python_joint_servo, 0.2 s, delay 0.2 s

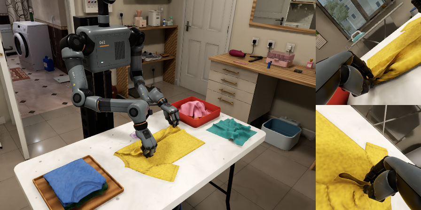R joints 26 13 -23 80 12 -78 27, 615 -155 33, -26 0 -97, 97 0 -26, 0, tips 17 42 121, 24 56 124, 6 53 123, -14 43 56. L joints -16 13 -29 104 -42 -34 53, 511 145 27, 42 0 -91, -91 -1 -42, 0, tips 18 -42 121, 24 -58 124, 6 -56 123, -14 -42 56. Torso joints 658. Base. Camera 1312 -777 735, -64 63 -43, 69 72 4
right.servo_j([0.448, 0.224, -0.395, 1.397, 0.209, -1.362, 0.480])
right.gripper.move(0.000)
right.move_thumb(0.017, 0.042, 0.121)
right.move_index(0.024, 0.056, 0.124)
right.move_middle(0.006, 0.053, 0.123)
right.move_ring(-0.014, 0.043, 0.056)
left.servo_j([-0.284, 0.218, -0.505, 1.817, -0.728, -0.585, 0.930])
left.gripper.move(0.000)
left.move_thumb(0.018, -0.042, 0.121)
left.move_index(0.024, -0.058, 0.124)
left.move_middle(0.006, -0.056, 0.123)
left.move_ring(-0.014, -0.042, 0.056)
torso.move(0.658)
base.move(0.000, 0.000, 0.000)

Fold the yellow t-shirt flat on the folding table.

right.servo_j([0.428, 0.234, -0.379, 1.500, 0.208, -1.443, 0.479])
right.move_thumb(0.018, 0.050, 0.118)
right.move_index(0.023, 0.050, 0.122)
right.move_middle(0.006, 0.050, 0.122)
right.move_ring(-0.013, 0.043, 0.056)
left.servo_j([-0.290, 0.236, -0.519, 1.863, -0.690, -0.628, 0.902])
left.move_thumb(0.019, -0.050, 0.118)
left.move_index(0.025, -0.052, 0.122)
left.move_middle(0.006, -0.052, 0.121)
left.move_ring(-0.013, -0.042, 0.057)
